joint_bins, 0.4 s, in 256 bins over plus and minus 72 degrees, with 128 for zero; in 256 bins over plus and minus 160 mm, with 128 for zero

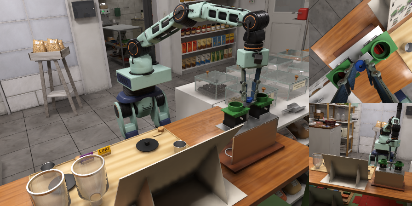R joints -20 58 -26 43 22 82 27, 686 130 263, 0 0 -100, -40 -92 0, 27. Torso joints 438. Base. Camera 1256 -618 647, -80 45 -41, 52 85 -8

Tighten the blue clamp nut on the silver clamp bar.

124 129 118 129 137 128 204 0 128 128 128 128
